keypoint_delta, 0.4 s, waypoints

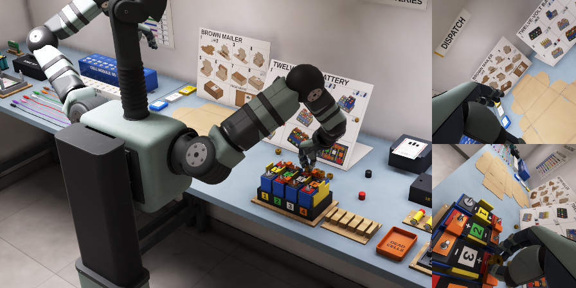R 228 961 1508, -1 100 0, -44 -1 90, 14, tips 13 27 104, 20 52 106, 5 53 105, -8 34 49. L -278 687 1843, 0 100 0, -63 0 -78, 81, tips 13 10 103, 18 -89 104, 3 -89 105, -11 -90 102. Base. Camera 1087, -3 50 87, 100 6 0

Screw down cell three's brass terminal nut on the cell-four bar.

R500500500477501514523501490t502508498i499494498m500496498r500501499 L500500500 B500500500
